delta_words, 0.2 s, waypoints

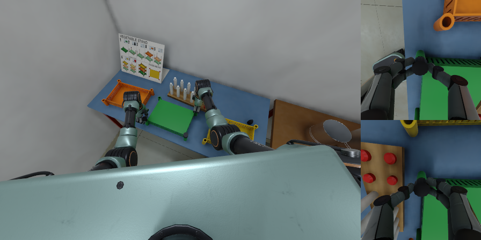R 122 740 464, 0 100 1, -31 1 -95, 23, tips 0 -20 145, 12 19 145, -12 21 146. L -247 739 383, 0 100 0, 39 0 92, 24, tips 0 21 145, 12 -21 146, -12 -19 146. Base. Camera 827, 0 89 45, 100 0 0

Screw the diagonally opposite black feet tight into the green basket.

R right 1 cw 27 close 15t500514495i500491497m500487496 L right 1 cw 26 close 15t500485494i500512496m500511496 B500500500
